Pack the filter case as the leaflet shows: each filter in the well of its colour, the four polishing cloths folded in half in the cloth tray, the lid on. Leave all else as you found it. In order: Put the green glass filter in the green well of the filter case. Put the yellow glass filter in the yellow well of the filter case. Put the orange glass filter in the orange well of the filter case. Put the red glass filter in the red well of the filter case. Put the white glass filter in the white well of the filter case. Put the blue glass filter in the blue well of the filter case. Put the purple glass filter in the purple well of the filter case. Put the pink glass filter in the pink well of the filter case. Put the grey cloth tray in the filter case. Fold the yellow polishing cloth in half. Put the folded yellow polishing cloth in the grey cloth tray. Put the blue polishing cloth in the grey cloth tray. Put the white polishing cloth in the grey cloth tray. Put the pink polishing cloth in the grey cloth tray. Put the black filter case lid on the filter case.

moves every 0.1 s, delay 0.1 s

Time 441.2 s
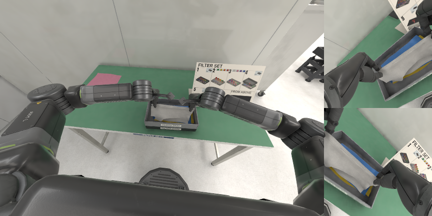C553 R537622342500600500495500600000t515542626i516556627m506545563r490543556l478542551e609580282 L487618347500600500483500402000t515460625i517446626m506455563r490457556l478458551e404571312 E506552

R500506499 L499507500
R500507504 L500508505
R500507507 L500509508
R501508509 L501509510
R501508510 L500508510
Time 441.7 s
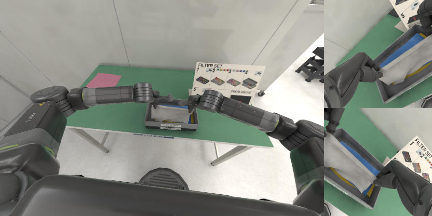C553 R537626344500600500495500600000t515542626i516556627m506545563r490543556l478542551e609582282 L487622349500600500483499402000t515460625i517446626m506455563r490457556l478458551e404573312 E506552

R501508510 L500508509e502500501
R501508509 L500508509
R500508509 L501509510
R501509510 L500510510
R501509510 L500511510
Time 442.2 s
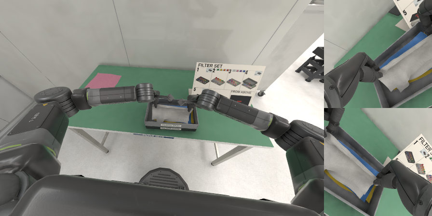C553 R537631349500600500495500600000t515542626i516556627m506545563r490543556l478542551e607583283 L488627354500600499483499402000t515460625i517446626m506455563r490457556l478458551e406574312 E506552

R501510510 L500511510
R500510510 L501511510
R500510509e495501504 L500511509
R500509508 L500511508
R501507507 L500510507
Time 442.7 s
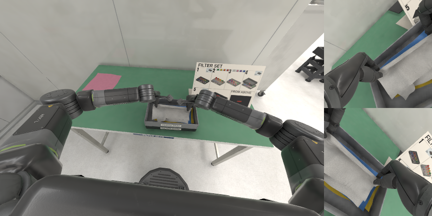C553 R538636354500600500495500600000t515542626i516556627m506545563r490543556l478542551e605585284 L488634359500600499482499402000t515460625i517446626m506455563r490457556l478458551e408577312 E506552

R501507506 L500509506
R500506506 L500508506
R500506505 L500507505
R500505504 L500506504
hold
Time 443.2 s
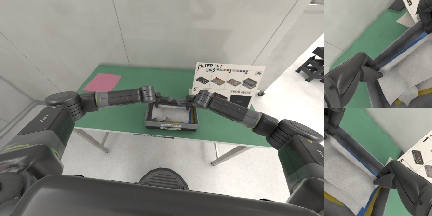C553 R538640358500600500495500600000t515542626i516556627m506545563r490543556l478542551e603586285 L488638363500600500483499402000t515460625i517446626m506455563r490457556l478458551e409579312 E506552

R500500500 L500501500
hold
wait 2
R500495498 L499495497
R500490496 L499491496
R499485494 L499485494
